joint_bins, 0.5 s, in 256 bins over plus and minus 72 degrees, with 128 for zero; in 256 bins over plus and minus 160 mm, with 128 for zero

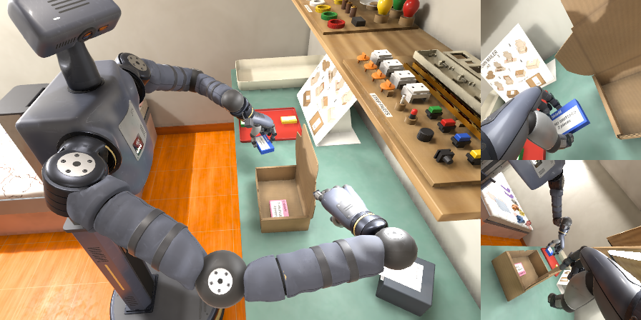R joints 68 33 -52 48 129 -100 -108, 595 -183 1069, 5 58 -81, -49 72 49, 32, tips 15 14 125, 15 80 126, 6 44 74, -10 40 66, -22 39 59. L joints 44 50 -57 126 28 -94 75, 486 213 970, 0 1 -100, -96 -27 0, 31, tips 15 -15 124, 15 -76 126, 6 -45 63, -10 -43 56, -22 -42 51. Torso joints 762. Base. Camera 379 -629 1664, 2 74 -68, 100 -6 -4

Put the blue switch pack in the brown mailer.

128 128 128 128 128 128 128 86 128 128 128 128 128 128 128 128 128 128 128 128 128 128 128 135 100 115 122 121 122 123 40 128 128 128 128 128 128 128 128 128 128 128 128 128 128 128 128 128 128 128
